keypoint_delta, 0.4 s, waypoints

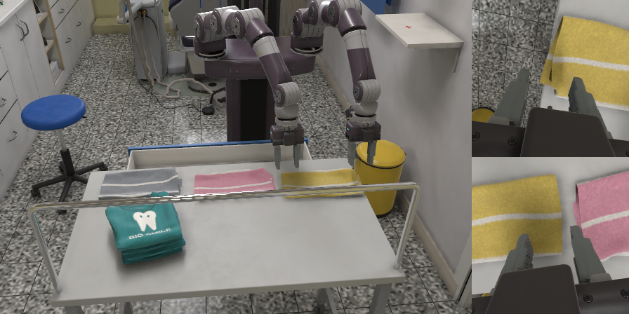R 151 818 1148, 4 98 -20, -100 2 -9, 48. L 384 818 1164, 2 98 -20, -100 0 -8, 50. Base. Camera 1696, -1 57 82, 100 1 0

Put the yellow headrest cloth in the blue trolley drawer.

R489535490511492494524503504 L502535475489494504461504495 B500500500
